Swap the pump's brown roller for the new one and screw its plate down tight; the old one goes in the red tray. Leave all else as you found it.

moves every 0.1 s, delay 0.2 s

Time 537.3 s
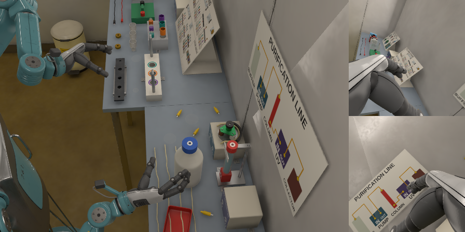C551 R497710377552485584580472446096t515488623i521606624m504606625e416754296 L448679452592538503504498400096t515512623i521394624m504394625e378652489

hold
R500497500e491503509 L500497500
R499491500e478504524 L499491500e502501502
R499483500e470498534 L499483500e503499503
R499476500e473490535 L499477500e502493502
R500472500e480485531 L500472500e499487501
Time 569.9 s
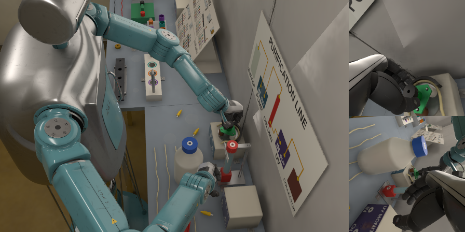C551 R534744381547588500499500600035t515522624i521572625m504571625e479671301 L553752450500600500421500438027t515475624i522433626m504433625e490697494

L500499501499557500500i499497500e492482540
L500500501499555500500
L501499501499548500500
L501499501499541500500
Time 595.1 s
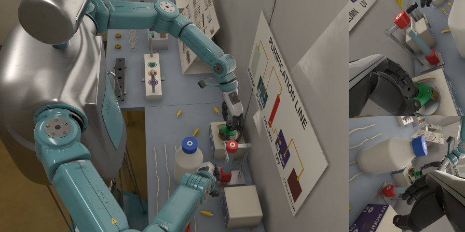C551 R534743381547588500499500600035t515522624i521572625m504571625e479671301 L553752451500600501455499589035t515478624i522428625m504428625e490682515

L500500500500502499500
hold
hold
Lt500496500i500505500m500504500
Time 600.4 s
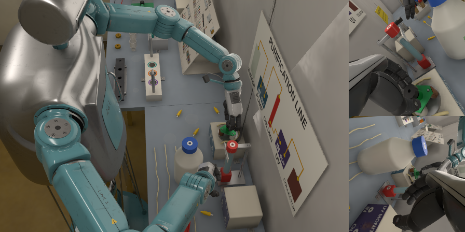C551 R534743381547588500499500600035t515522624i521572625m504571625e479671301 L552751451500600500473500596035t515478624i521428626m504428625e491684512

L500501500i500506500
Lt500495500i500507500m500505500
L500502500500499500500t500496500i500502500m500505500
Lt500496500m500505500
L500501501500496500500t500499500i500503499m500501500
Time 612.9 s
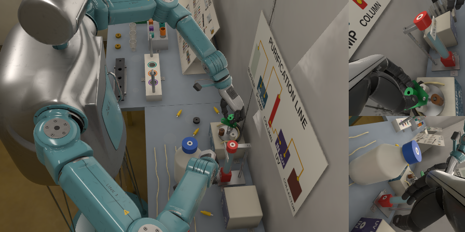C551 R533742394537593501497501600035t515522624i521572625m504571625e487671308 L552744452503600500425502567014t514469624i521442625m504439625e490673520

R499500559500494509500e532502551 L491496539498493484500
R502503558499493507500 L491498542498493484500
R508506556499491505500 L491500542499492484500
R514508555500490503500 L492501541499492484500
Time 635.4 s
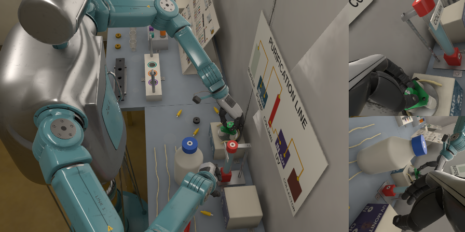C551 R535744381547588500499500600035t515521625i521572626m504571625e476677301 L552755450503600497416504554013t516469624i521442626m504440625e490680517

hold
hold
Lt501493498i499505498m500503499
Lt500498500i500501500m500501500
Lt500501500i500499500m500499500
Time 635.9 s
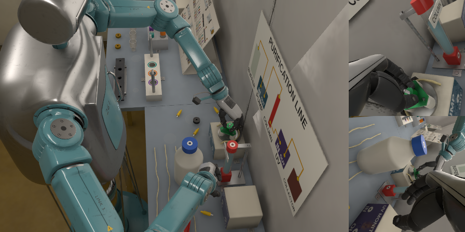C551 R534744381547588500499500600035t515521625i521572626m504571625e476677301 L552756450503600498416504554013t515469624i521443626m504440625e489680517

Lt500501500i500498500m500498500
Lt500502500i500498500m500498500
Lt500502500i500497500m500497500
Lt500507500i500490500m500493500
Lt500512500i500485500m500488500
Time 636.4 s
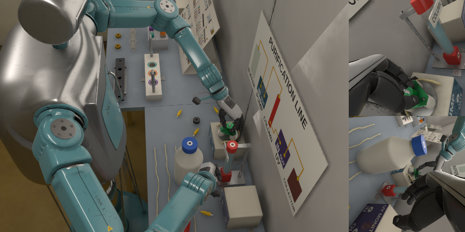C551 R534744381547588500499500600035t515521625i521572626m504571625e476677301 L552756450503600498416504554017t515471624i521440626m504438626e489680517

Lt500516500i500482500m500484500
Lt500513500i500486500m500486500
Lt500507500
hold
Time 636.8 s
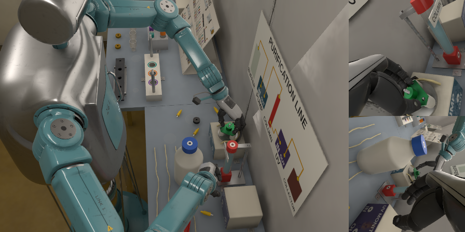C551 R534744381547588500499500600035t515521625i521572626m504571625e476677301 L552756450503600498416504554035t515479624i521429626m504429626e489680517

hold
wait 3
L500496500
L500483500e501486505
L497473502500499500500
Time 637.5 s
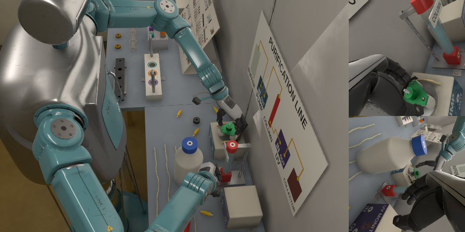C551 R535744381547588500499500600035t515521625i521572626m504571625e476677301 L552756450503600498416504554056t515489624i521418626m504418626e489680517

L488475506500495500500
L477486512499491499500
L468498521499486499500
L465507528500483500500
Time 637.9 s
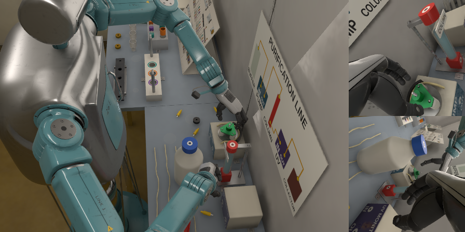C551 R535744381547588500499500600035t515521625i521572626m504571625e476677301 L550748451504600498415504552056t515489624i521418626m504418626e489675521

L469518531500481502500
L475528533500481503500
L482535533501481503500e482517511
R500500500 L485538533501481503500e484517507
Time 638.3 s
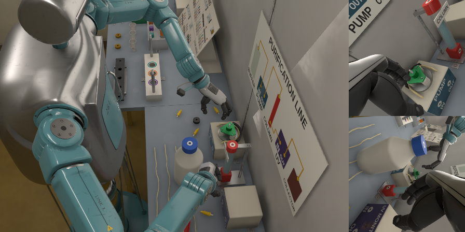C551 R534743381547588500499500600035t515521625i521572626m504571625e476677301 L539749460505600498406505534056t515489624i521418626m504418626e479681532

L484539531501482503500e485518504
L484537527501483502500e485518503
L486532519501487501500e489517500
L490524511501492500500e493513498
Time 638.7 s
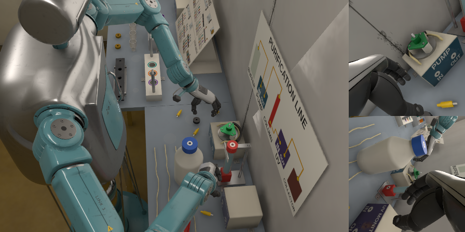C551 R535743381547588500499500600035t515521625i521572626m504571625e476677301 L530765475500600499400501504056t515489624i521418626m504418626e471688535

L495513504
L499504501500499500500
hold
hold
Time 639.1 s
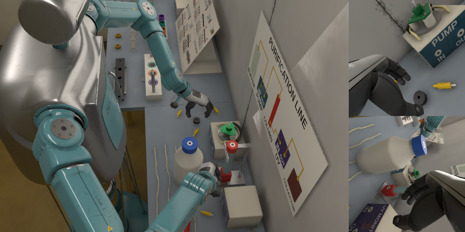C551 R534743381547588500499500600035t515521625i521572626m504571625e476677301 L525776481500600500400500491056t515489624i521418626m504418626e468694535

L500507500t500495500i500504500m500505500
L499514500t500494500i500505500
L499516500m500506500
L499514501t500495500i500506500m500506500
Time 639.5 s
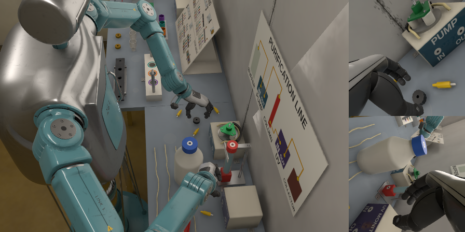C551 R534744381547588500499500600035t515521625i521572626m504571625e476677301 L525778481500600500400500491052t515487624i521420626m504420626e468694535

L500512501t500496500i500506500m500506500
L500510500t500496500i500506500m500506500
Lt500496500i500506500m500506500
Lt500496500i500507500m500506500
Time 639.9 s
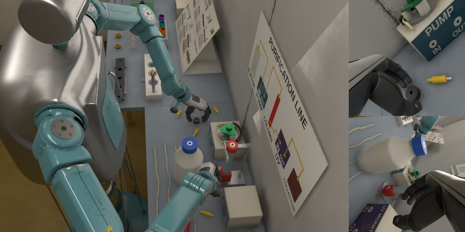C551 R534744381547588500499500600035t515521625i521572626m504571625e476677301 L525783481500600500400500491039t515481624i521427626m504427626e467697533

L500500500t500496500i500507500m500506500
Lt500496500i500507500m500506500
Lt500495500i500507500m500506500
Lt500500499i500502500m500506500
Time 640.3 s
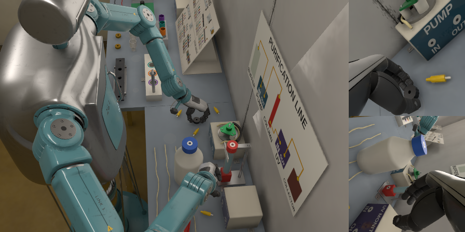C551 R534743381547588500499500600035t515521625i521572626m504571625e476677301 L525784481500600500400500491027t515477625i521435626m504434626e467698532

Li500501499m500506499
L500499500t501492499i499507498m500502499
L500493500t501485497i499510497m500502498
L501485500500499500500t501484497
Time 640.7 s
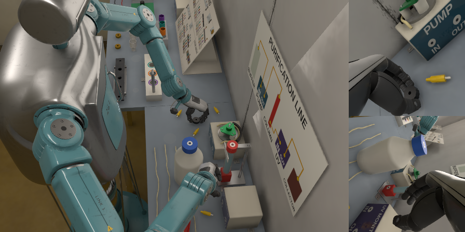C551 R534744381547588500499500600035t515521625i521572626m504571625e476677301 L525784481500600500400500491025t515478624i521437626m504439626e467698532

L504478496500495500500m500503498
L507474492500490500500t501487497i500510497e510493496
L511474488500485500500e516496489
L514474485500482500500t501486497
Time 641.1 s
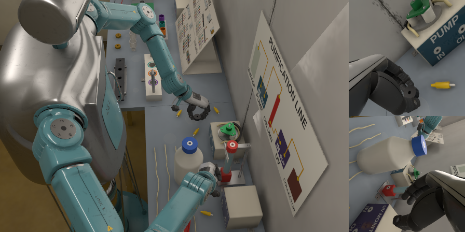C551 R534743381547588500499500600035t515521625i521572626m504571625e476677301 L526777480500600500401500486022t515476624i521438626m504439625e468696533

L515475484500481500500m500504499
L516474483500481500500
L517474482501481500500i499511497
L518474481501481500500t501485497
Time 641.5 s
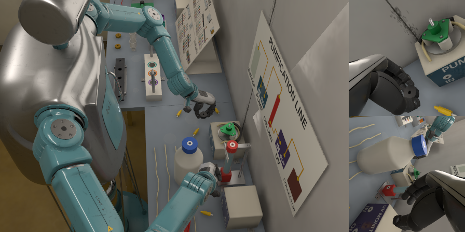C551 R534744381547588500499500600035t515521625i521572626m504571625e476677301 L532766474500600499408500461022t515476624i522438626m504439625e474696528

L519474480500481500500e522496468
L519474480500481500500t501484496i499512496e522494466
L519475480500481500500m501505498e520494464
L519479480500481500500t501483496e518494462
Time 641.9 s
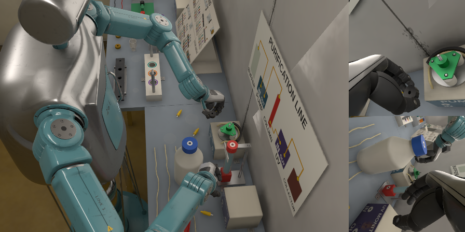C551 R535743381547588500499500600035t515521625i521572626m504571625e476677301 L539755466500600500422500437022t515476624i522438626m504439626e483696515

L519482481500481500500t502483496
L517486481500481500500
L516490482500482500500
L514496483500483500500
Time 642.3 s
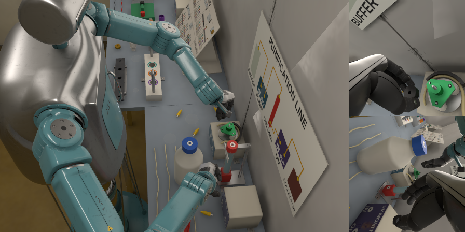C551 R534744381547588500499500600035t515521625i521572626m504571625e476677301 L547747458500600500442500418022t515475624i522439626m504439626e491693500

L511503487501487500500
L507508492501492499500
L503506497500496499500
L501503500
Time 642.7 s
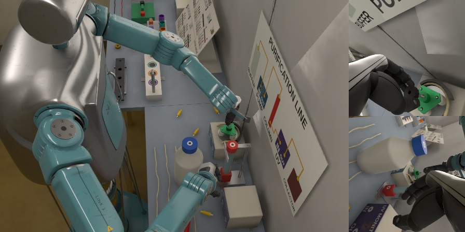C551 R534744381547588500499500600035t515521625i521572626m504571625e476677301 L552746452499600500460500408022t515475624i522439626m504439626e494691483

hold
hold
hold
L500500500500501500500
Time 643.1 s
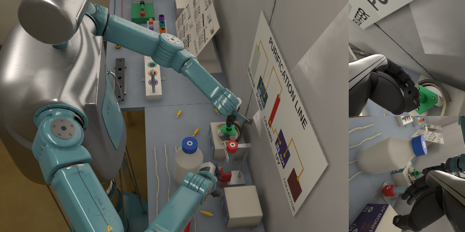C551 R534744381547588500499500600035t515521625i521572626m504571625e476677301 L553747451500600500463500407022t515475624i522439626m504439626e494691481

L501501500
L501503500501501500500i498513496
L500505500
L500506500
L500506500
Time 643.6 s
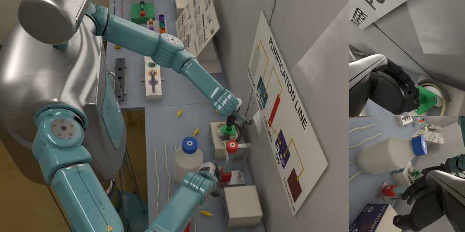C551 R534743381547588500499500600035t515521625i521572626m504571625e476677301 L553748451500600500462500407022t515475624i522439626m504439626e494691480

L500506500
L500506500
L500505500
hold
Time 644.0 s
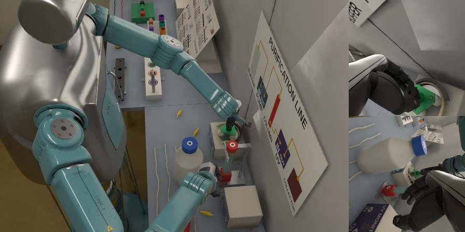C551 R534744381547588500499500600035t515521625i521572626m504571625e476677301 L553751451500600501462501407022t515475624i521438626m504439626e494692480

hold
hold
L500501500499504500500
L501501499499524500500
L501501499500544500500e498499548
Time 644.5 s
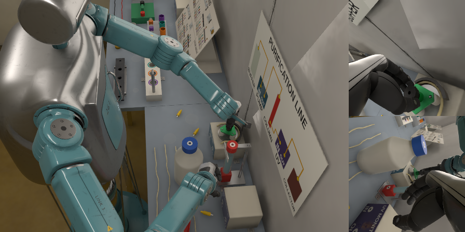C551 R534744381547588500499500600035t515521625i521572626m504571625e476677301 L553751451500600501462501408022t515476625i521439626m504439626e493693479

L500501498500555500500
L500501498500558501500
L500501498500559501500e491488551
L499501498499558500500
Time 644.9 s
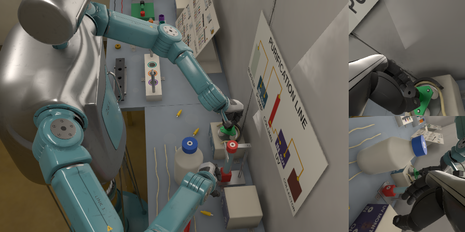C551 R534744381547588500499500600035t515521625i521572626m504571625e476677301 L554751451500600501422501438022t515476625i521439626m504439625e493692495

L498501498499557500500e492482537
L497501498500556501500
L497501499500548500500e501477515
L498501499499538500500
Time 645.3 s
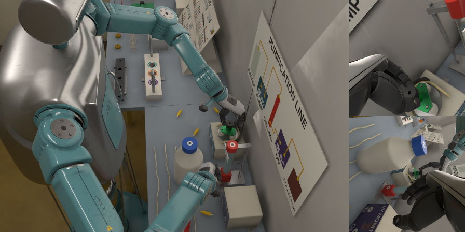C551 R534743381547588500499500600035t515521625i521572626m504571625e476677301 L553752450500600501401500515022t515476625i521439626m504439625e489687513

L498501500499533500500
L499501500500532501500
L499501500500532500500
L499501500500533500500
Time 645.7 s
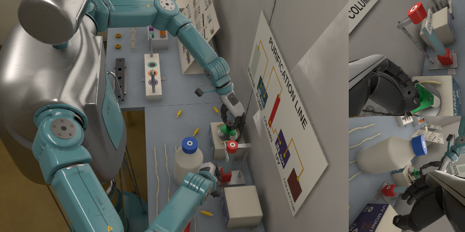C551 R534744381547588500499500600035t515521625i521572626m504571625e476677301 L553752450500600500431500572022t515475625i521438626m504439626e490679517

L499501500500533500500e502518483
L499501500500523500500
L499501500500510500500
hold
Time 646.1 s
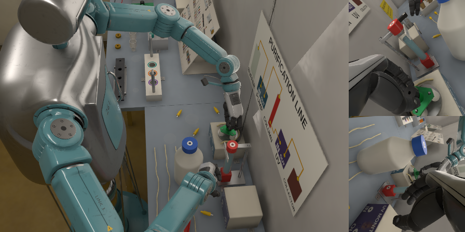C551 R534744381547588500499500600035t515521625i521572626m504571625e476677301 L553752450500600500469500595022t516476625i521439626m504439625e491683512

hold
L499500501t501485497i500512496m500503499
L499500502t500494499i500505499m500501500
L499500503500499500500t500501500i500499500m500500499
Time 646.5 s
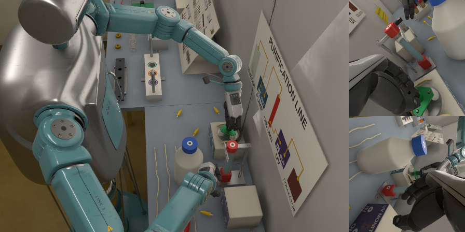C551 R534743381547588500499500600035t515521625i521572626m504571625e476677301 L552752450500600500473500596022t516476625i521439626m504439625e491685511

L499500504500496500500i499499500m500499500
L500501503501485500500t500502500i499499500m500499500
L500501502501473500500t500503500i500499500m500499500
L500500502500466500500t500505500i500497499m500496499e495491517
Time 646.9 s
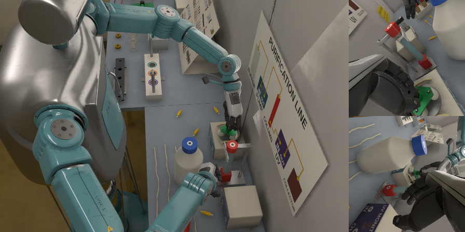C551 R534744381547588500499500600035t515521625i521572626m504571625e476677301 L552751450500600500469500595026t515476625i521435627m504436626e491684512

L500500502499465500500t500505500i500490498m500491499
L500500501499466500500t500502500m500492499
L500499500500466500500t500498500
L500500499500463500500i500499500m500499500
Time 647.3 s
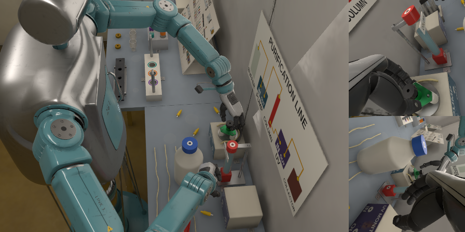C551 R534744381547588500499500600035t515521625i521572626m504571625e476678301 L552752451500600500430499571037t515481625i521429626m504430625e489681518

L501500498500455500500i500502500m500502500
L502499499500448499500i500503500
L502499499500444499500
L502499500500442499500e509515457
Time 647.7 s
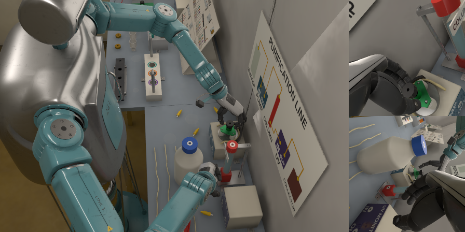C551 R534743381547588500499500600035t515521625i521572626m504571625e476677301 L552752451499600500402499521037t515479625i521427625m504427625e488685516

L501500500500442500500
L501500500501442500500
L500501500501442500500e507504440
L499500499501449500500
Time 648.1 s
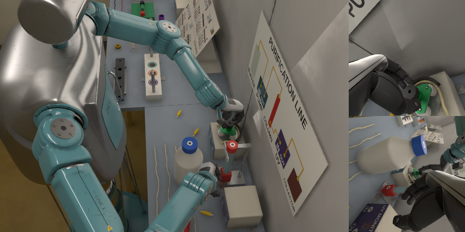C551 R534743381547588500499500600035t515521625i521572626m504571625e476677301 L553751451500600499413500451036t515479625i521428625m504428625e491692500

L499500499501470500500
hold
L500500501500499500500
L500500500
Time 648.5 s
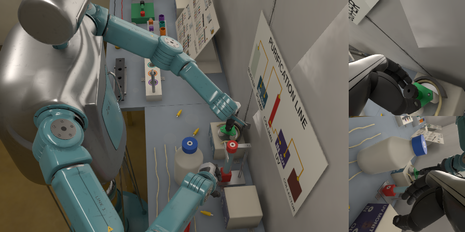C551 R534744381547588500499500600035t515521625i521572626m504571625e476677301 L553751450500600500463500407035t515479625i521428625m504428625e493693479

Lt500498500m500501500
Lt500495500i500504500m500505500
Lt500495500
L500500500500501501500t500495500i500504500m500505500
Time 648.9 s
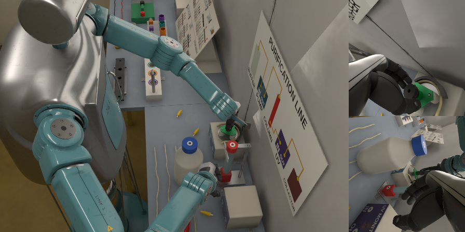C551 R534743381547588500499500600035t515521625i521572626m504571625e476677301 L553751450500600500463500407035t515478625i521428625m504428625e493693479

Lt500495500i500504500m500505500
L500500500500501500500t499500500i500504500m500505500
L500500500500502500500t500499499i500499500m500501500
L500500500500517500500t500492498i500503499m500502499
